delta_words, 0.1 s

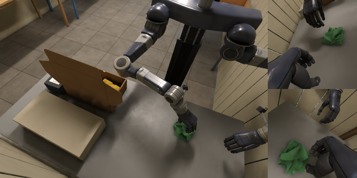R 302 751 318, 0 100 0, 84 0 -54, 30, tips 15 24 124, 21 69 125, 4 69 125, -13 70 122, -28 72 109. L 519 741 217, 0 100 0, 99 0 14, 40, tips 15 -19 124, 21 -74 126, 4 -74 126, -12 -75 122, -27 -77 109. Base. Camera 1642, 3 81 59, 100 -4 0

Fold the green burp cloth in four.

R right 4 down 7 away 9 cw 9 close 7t500504500i500498500m500498500r500498500l500498500 L left 1 close 1t500500500i500500500m500500500r500500500l500500500 B500500500
